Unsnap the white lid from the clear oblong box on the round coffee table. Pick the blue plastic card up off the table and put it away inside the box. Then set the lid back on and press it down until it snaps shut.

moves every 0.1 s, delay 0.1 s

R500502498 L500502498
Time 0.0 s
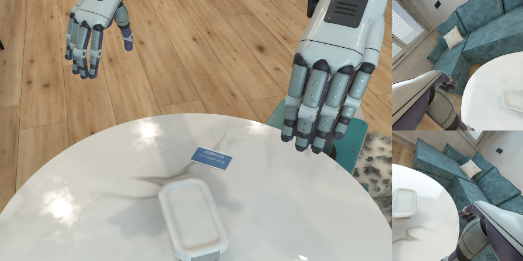C540 R461592413499600501454500411093t515490622i521603619m504605623r487605619l472601598e453567509 L532570346500600499547501588093t515510622i521397619m504395623r487394619l472399598e621553360

R499501498
R501502497499501498500
R505504495499502495500 L499502499
R509506494498503491500
R513506493497505488500e498489512
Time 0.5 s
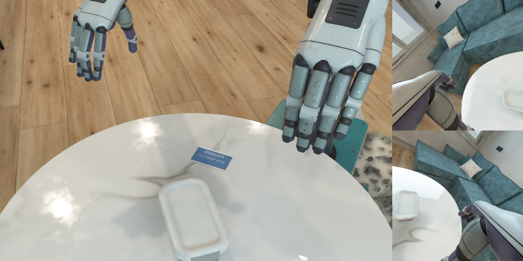C540 R463593412505600499452502412093t515490622i521603619m504605623r487605619l472601598e453569509 L533571346500600499547501588093t515510622i521397619m504395623r487394619l472399598e621553360

R517507492496506485500e499491512
R520507490496508481500e500495511
R524508488496509477500e501497510
R527506487496511474500e502498511
R530504487496513471500e503500511
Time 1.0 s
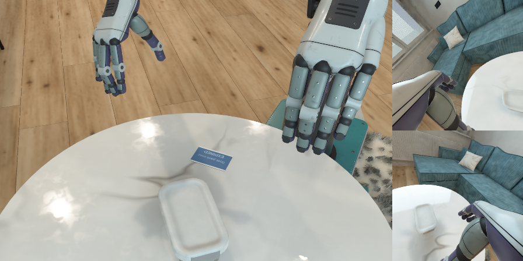C540 R476596407538592489443514419093t515490622i521603619m504605623r487605619l472602598e454572508 L533570346500600499547501588093t515510622i521397619m504395623r487394619l472399598e621553360

R532502487497514467500e504503511
R532500486499515464500e504504512
R531497486501517461500e506505510
R530493485503519458500e507507511
R527491485505520454500e509508511
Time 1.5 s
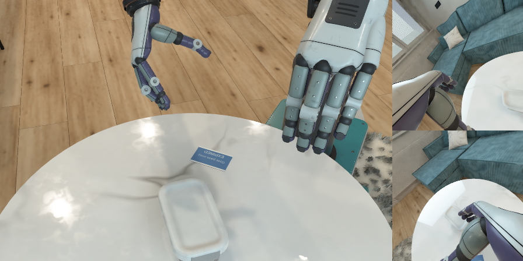C540 R496594400582549470444553436093t515490622i521603619m504605623r487605619l472602598e459580507 L533570346500600499547501588093t515510622i521397619m504395623r487394619l472399598e621553360

R523488485507520452500e510509511
R518487485510520450500e511510511
R513487485513519447500e512511511
R508489485515518445500e513512512
R502491485517518443500e515512513
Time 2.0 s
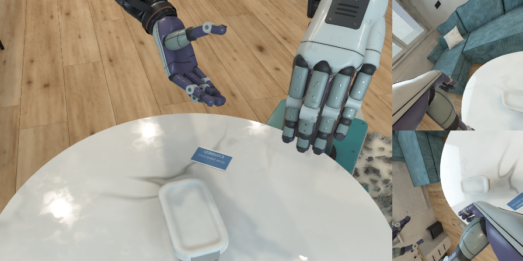C540 R507583391576477439500593464093t515490622i521603619m504605623r487605619l472602598e466589507 L533571346500600499547500588093t515510622i521397619m504395623r487394619l472399598e621553360

R497493486519517441500e516512513
R492497487520514440500e517511514
R488501489520513439500
R485504491520512438500
R484509493519510436500
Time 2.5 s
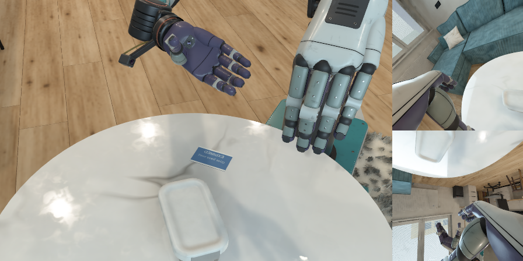C540 R502579384507456411585549482093t515490622i521603619m504605623r487605619l472602598e477599508 L533570346500600499547501588093t515510622i521397619m504395623r487394619l472399598e621553361

R482513496518509436500
R481515499516508436500
R482518502514508436500e524508521
R482521505512508437500e526508523
R483522508510508439500e525505524
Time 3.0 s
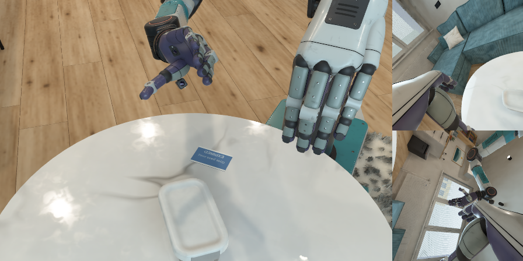C540 R491588383466510406576444467093t515490622i521603619m504605623r487605619l472602598e489606512 L533571346500600499547500588093t515510622i521397619m504395623r487394619l472399598e621553360

R484524511509508441500
R486525513507509443500
R489526514505510445500
R491527515504511448500e527500524
R493526516504511452500e523497524
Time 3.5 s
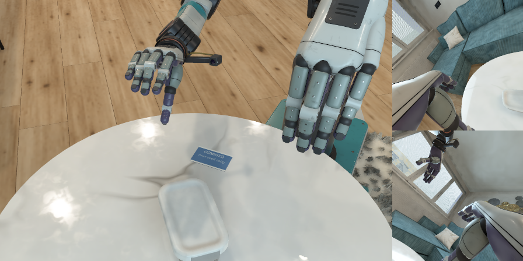C540 R484602391489552415481415451093t515490622i521603619m504605623r487605619l472602598e502609520 L533571346500600499547501588093t515510622i521397619m504395623r487394619l472399598e621553360

R495524517503511456500e523497524
R497524517502510460500e523496523
R498522516502510463500e522495521
R500521515502510467500e520495520
R501519513502509472500e518495519
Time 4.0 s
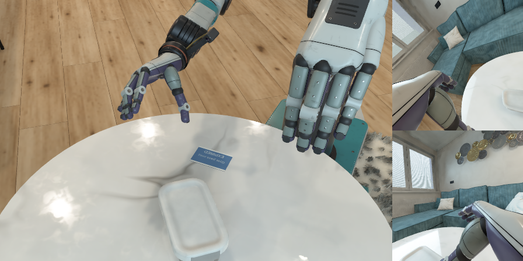C540 R483614401516554417418460458093t515490622i521603619m504605623r487605619l472602598e511609526 L533570346500600499547501588093t515510622i521397619m504395623r487394619l472399598e621553360

R501516511501508477500e516494518
R502513510501507481500e515493517
R502512508501506484500e513494515
R501509505501504489500e511494514
R500506503501503494500e509494513
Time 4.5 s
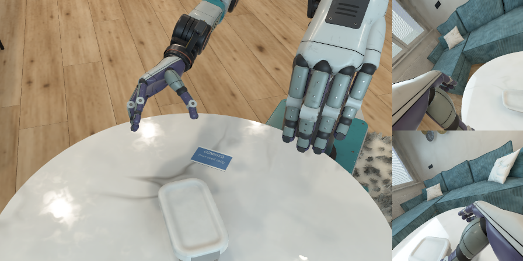C540 R484621407525548416405496470093t515490622i521603619m504605623r487605619l472602598e517609530 L533571346500600499547500588093t515510622i521397619m504395623r487394619l472399598e621553360

R500503501500501497500e507494512
Re506495511
hold
R500502499
hold
hold
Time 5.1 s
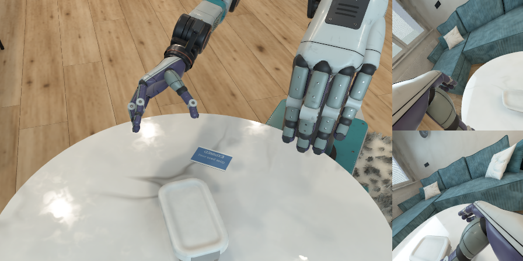C540 R484621407525547415404500471093t515490622i521603619m504605623r487605619l472602598e518609530 L533571346500600499547501588093t515510622i521397619m504395623r487394619l472399598e621553360

R499503499
R499504498
R499504498
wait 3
Lt500503500i500496499m500499500
Lt500511497i500489494m500492496r500496498l500499499
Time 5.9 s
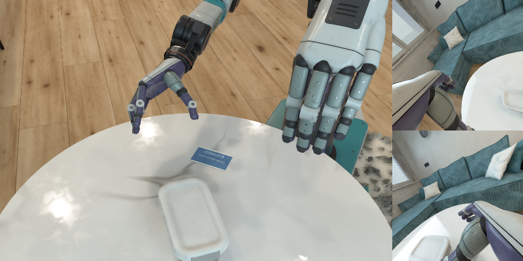C540 R484622407525547415404500471093t515490622i521603619m504605623r487605619l472602598e518609530 L533571346500600499547501588093t515510622i521396619m504395623r487394619l472399598e621553360

Lt500519492i500482489m500487492r500491495l499494496
Lt500522486i500481485m500481486r500479486l498486488
Lt501517486i500485486m500482486r500478483l497481481
Lt499509490i500491490m500489490l498486485
Lt500503495i500495494m500493493
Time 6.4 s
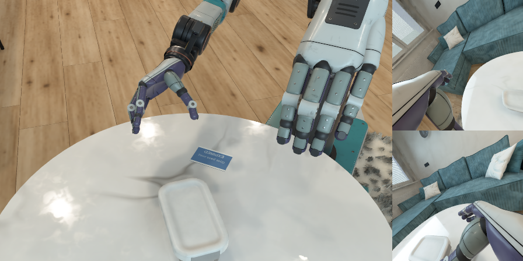C540 R484622407525547415404500471093t515490622i521603619m504605623r487605619l472602598e518609530 L533571346500600499547501588093t515535608i521372603m504373608r487372604l469381584e621553360

Lr500497497l499496495
hold
hold
Ri501500500m501500500r500487503l500496502
Ri502500500r500461499l501477507
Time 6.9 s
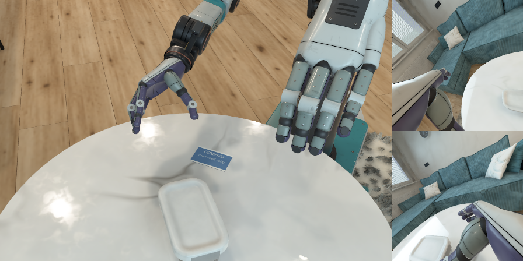C540 R484622407525547415404500471093t515490622i521603619m504605623r487605620l472601598e518609530 L533571346500600499547501588093t515537605i521369599m504368603r487367600l468376576e621553360

Ri502500500m502500500r502436478l506450499
Rr503445462l509442479
Rr503468462l508456468
Rr501489477l505480475
Rr501497491l502495490
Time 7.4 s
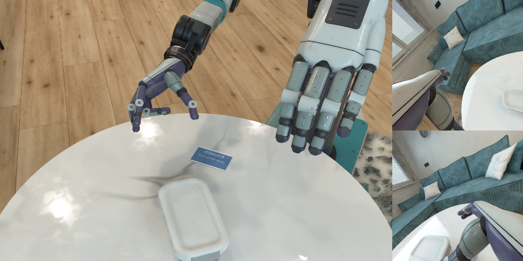C540 R484622407525547415404500471093t515490622i523603619m506605623r491534584l480535580e518609530 L533571346500600499547501588093t515537605i521369599m504368603r487367600l468376576e621553360

R500503499l502499497 L498502499t500499500i500501501m500501501r500502502l501501501
R500506499r501499498l502499498 L494509502500503500500t500496503i500505505m500504505r500506505l502503505
R500511499r500499498 L488519505500508500500t500492505i500508507m500508507r500509508l502506508
R500516498l501500498 L480530509501512500500t500492508i500510509m500510509r500510509l503508509
R500520498 L475538512501515500500t500488508i500511508m500511508r500511508l502509509
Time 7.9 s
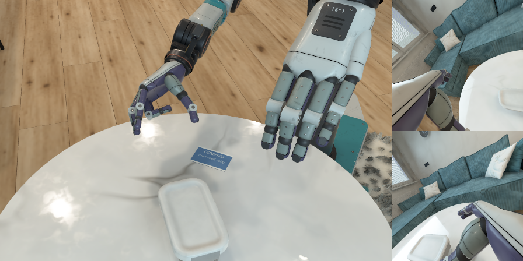C540 R484625407525547415404500471093t515490622i523603619m506605623r491531578l481532573e518609530 L529576348500600499554501584093t515531609i521375604m504374608r487375606l470380582e620555361

R500522497 L473542514500517500500t500490507i500507505m500506504r500505503l501504505
R500522497l501500499 L473542514500518500500t501488507i500505503m500503501r500505503l501504504
R500521497l501500499 L472543514500518501500t500504499i500501501m500501501r500502501l500498498e494510504
R501521497 L472543514500517501500t500503498i500503503m500503503r500503502l500500501
R501520495l501500499 L473543514501517501500t499503497l500502502
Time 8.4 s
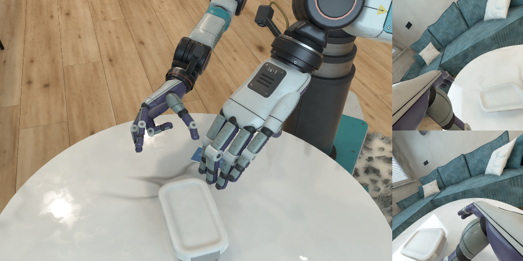C540 R485635406525547415404500471093t515490622i523603619m506605623r491531578l481532572e521610528 L515598356501600499578500562093t516521618i521384611m504382615r487384612l471386589e615565364

R501520494 L473543514501517500500t499498500r500501501l500503503
R502519493 L472543514500517500500t500496501i500503501l500503502
R502518493 L472543514500517501500t501484505i500508503m500506502
R502517492 L475544512500516501500t500499500i500500499m500501500
R502517492 L479544510501514500500t500503499i500497499m500499500e489508506
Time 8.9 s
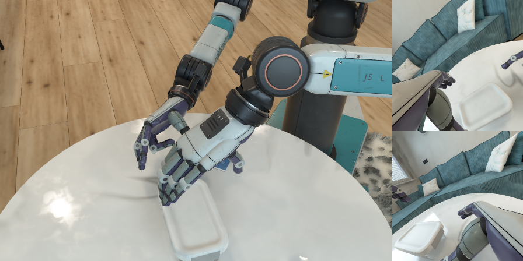C540 R486645402525547415404500471093t515490622i523603619m506605623r491531578l481532571e524613523 L501621364500600500594500534093t515513619i521391615m504388618r487385613l471390592e605574369

R501515493 L486538506501508500500e495506504
R501511495 L494530502e503506503
R501507497 L499518499
L499508498
hold
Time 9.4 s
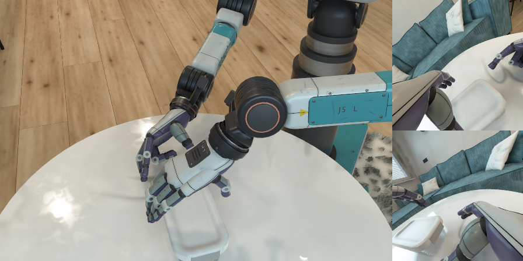C540 R487650400525547415404500471093t515490622i523603619m506605623r491531578l481532571e526614519 L496636367500600500597500525093t515519617i521387614m504385617r487385614l471390592e599579373

L499502499500501500500
hold
L499502498500500500500
hold
R500503499 L498503498
R502506492 L498507499
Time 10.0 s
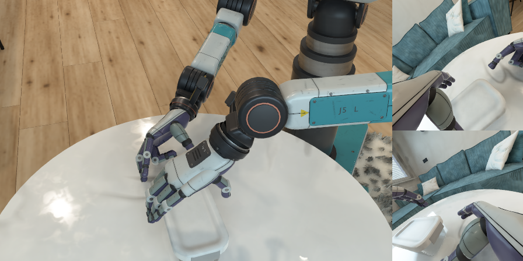C540 R487650400525547415404500471093t515490622i523603619m506605623r491531578l481532571e526614519 L496636367500600500597500524093t515519617i521387614m504385617r487385614l471390592e599579373

R505509482501501499500 L497512501
R507510474 L497516501
R508511470 L498517500
R508510471 L498517499
R507507473t500501500i500499500m500499500 L498516499
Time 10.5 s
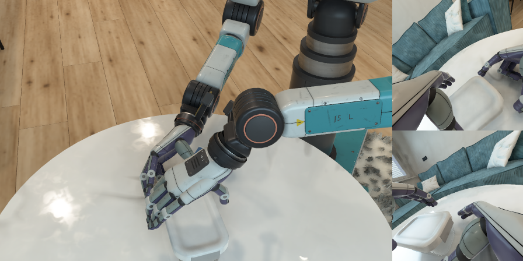C540 R490653388525547415404501472093t515490622i523603619m506605623r491531578l481532571e529617509 L496642368500600500597500524093t515519617i521387614m504385617r487385614l471390592e598581375

R505506478t500505500i500496501m500495500e509501491 L498514499
R504505484e508500497 L499512499
R503504491t500505500m500495500e508499503 L499508498
R501503496t500505500i500497501m500495500e506498508
Rt500505500i500494502m500495500e505498511
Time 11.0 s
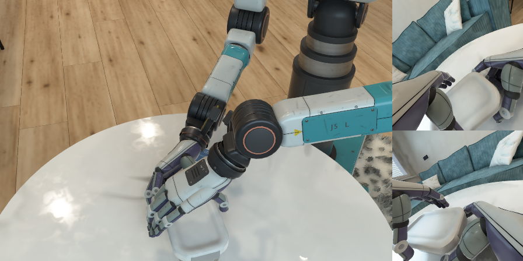C540 R493655380525547415404501472088t515496622i523600620m506599623r491531578l481532571e532619499 L496646368500600500597500525093t515519617i521387614m504385617r487385614l471390592e597583377

Rt500505500i500492502m500495500 Lt500499501i500503502m500502501l500502502
Rt500505500i500490502m500495500 Lt500495502i500506503m500505503r500503502l500505505
Rt500505500i500499500m500495500 Lt500495503i500507504m500506503r500504503l500506505
Rt500499500i501500500m500495500 Li500506504m500505503r500504503l500505504
Rt500499500m500495500 Lt500499501i500505503m500505503r500505503l500505503
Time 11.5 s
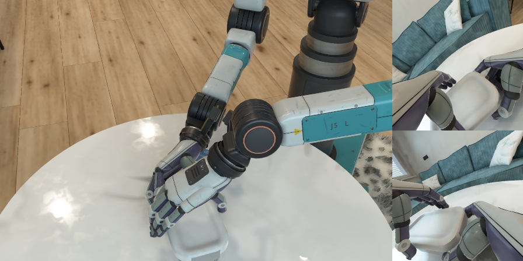C540 R493655380525547415404501472076t515501622i523593622m506592623r491531578l481532571e532619498 L496646368500600500597500525093t515515619i521393617m504390620r488388616l471395596e597583377

Rm500495500 Lt500498501i500505502m500505502r500506503l501505503
Ri500499500m500495500 Lt500498501i500505502m500505501r500506502
Rt500506500i499492501m500498500 Lt500496501m500505500r500505501
Rt501521500i499485501m500491499r500499497l501500497 Lt500499500i500499500m500505500r500504501l500501501
Rt502535496i499479500m500484497r500499496l502499496 Li500499500m500506501r500505500l500503502
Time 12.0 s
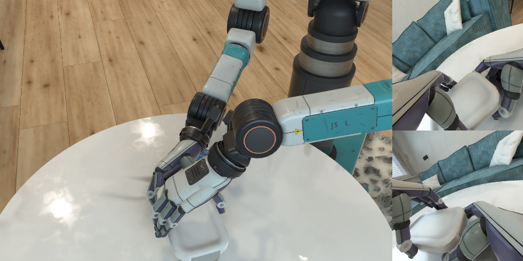C540 R493654380525547415404501472073t515501622i524590622m506588623r491531578l481532571e531619498 L496646368500600500597500525093t515513621i521399620m504398623r488396619l472401600e597583377

Rt502541494i499477500m500481497r500499496 Lt500501500m500506501r500506500
Rt502542492i498476499m500480496r500499496l502500496 Lm500505500l500504502
Ri498476499r500499496l502500496 Lm500504500r500505500l500504502
Rr500499496l502500496 Lt500487503i500505502m500501500r500502500l500501501
Rr500499496l501500496 Lt501471503i500513503m500505500
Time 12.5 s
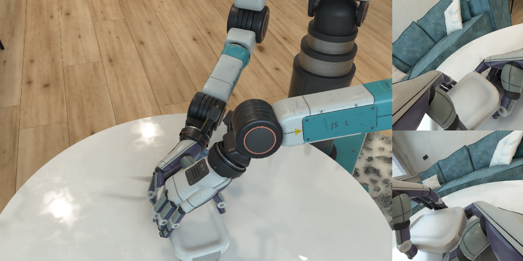C540 R493655380525547416404501472069t515502623i524588623m506585622r492529572l483531564e531619498 L496646367500600500597500525093t515514621i521398619m504404623r488404619l472406602e596583377

Lt502457501i499519504m500510500
Ri498475499r500499496l500500496 Li499519503m500512500r500508501
Rr500499496 Lt502460500i499521503m500514500l500501500
hold
Rr500500497l501500499
Li500519503
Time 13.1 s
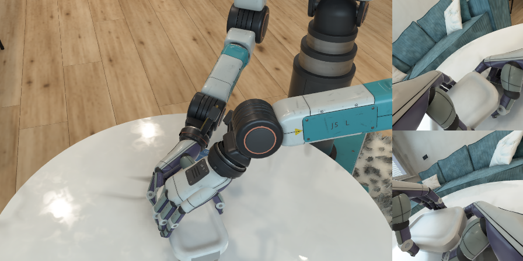C540 R492655380525547416404501472069t515503623i525589622m506585622r492528567l483531558e531619498 L496646368500600500597500524093t515510622i521401620m504403623r487404619l472407602e596583377

hold
Rr500501497
hold
L497501499
L498498499
L498496498
L498494498t500460500
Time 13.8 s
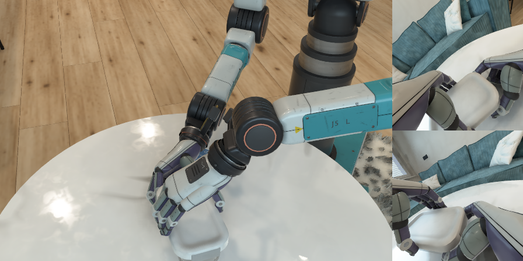C540 R492654380525547415404501472068t516503623i525589622m506584622r492529565l483531557e531619498 L496645368500600500597500524093t516509622i521400620m503403623r487404619l472407602e597583377

L498489498
Ri496474499m500484497 L498485498
L498485499
R499504499 L498488499
L498495498
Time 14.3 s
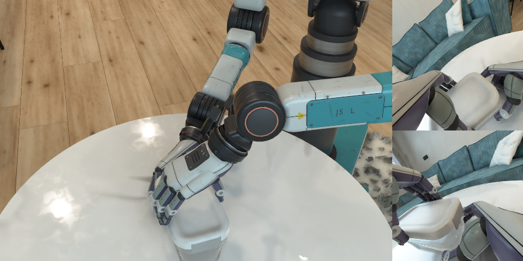C540 R493654380525547415404501472068t516503623i525589622m505583622r492529565l483531557e531619498 L496637368500600500597500525093t516510622i521401620m503403623r487405619l472407602e598581375

L498501498t498460500m501513500
hold
hold
Rt500525497i498484500m501491499r500500499 L499497495
Rt500504500i500497500m500498500r500500499l500500501 L501490491
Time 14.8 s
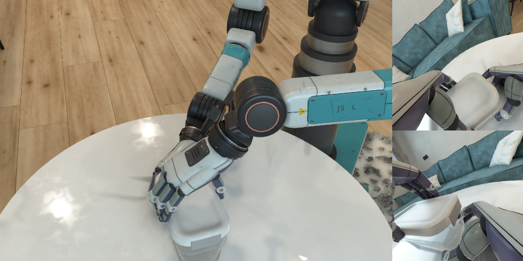C540 R493655380525547416404501472068t516503623i524589622m505583622r492529565l483531557e531619498 L496636368500600500597500525093t515510622i521401620m504403623r487404619l472407602e598580374

Rt500499500i500501500m500501500r499500500l499500500 L508486487
Rr499500500l501500500 L517488484e530484484
Rt499500500i500501500m500501500r500500499l501500500 L527493483e538485485
Rt499500500m500501500r501500500l501500500 L533499483
Rt499497500i500503500m500504500 L536502484501501500500
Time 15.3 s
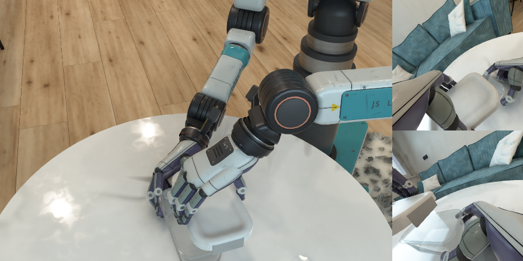C540 R492655380525547415404501472073t516500623i525592622m505585622r492529565l483531556e531619498 L506629360500600499597500525092t514509622i521401620m504403623r487404619l472407602e606576370

R499502500t499495499i499506499m500510500r499501504l499501504 L536502484
R498500507t499495499i499506498m501512500r499501506l500500506 L535502483
R497495518t499494499i499506498m501512500l499501512 L536497485
R493493525t500493500i500507498m501511501l499500506 L537500485
R490492531500499501500t500495500m500507500r500501503l500500506 L536501485e543483500
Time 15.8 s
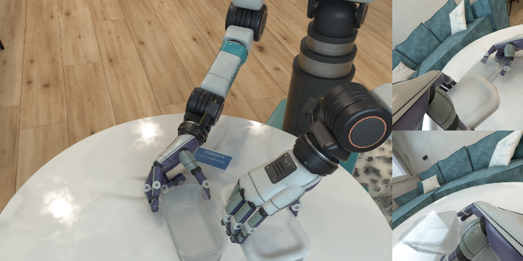C540 R491653385525547415404501472091t515494622i524600620m506599623r492530572l482531564e531618502 L526629352500600500597501524092t514509622i521401620m504403623r487404619l472407602e626573368

R491491532501494504500i500503499m500504500r500501503l500500504 L537502483e542481502
R495491530501488506500 L537502483
R498491524501485507500r499501503l500501502 L531502486t499461500i500518503m501514500r501508501
R500493518502484507500r499501503l501501502 L522503489
R501495514503484508500 L511503493
